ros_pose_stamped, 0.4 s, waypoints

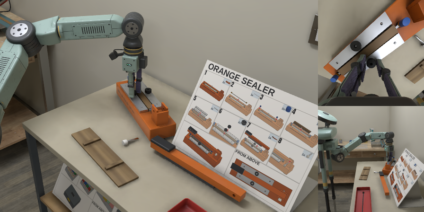R 754 -97 929, 0 -1 -100, -89 -46 1, 28. Base. Camera -86 -970 1630, 63 56 -53, 68 -73 3
pose: {position: {x: 0.7545, y: -0.0970, z: 0.9294}, orientation: {x: 0.855, y: -0.519, z: 0.000, w: 0.003}}
gripper: {position: 0.0283}
base: {forward: 0.0000, left: 0.0000, turn_left: 0.000}

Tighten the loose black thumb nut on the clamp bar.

pose: {position: {x: 0.7546, y: -0.0973, z: 0.9301}, orientation: {x: 0.854, y: -0.520, z: 0.000, w: 0.003}}
gripper: {position: 0.0163}
base: {forward: -0.0006, left: 0.0000, turn_left: 0.000}
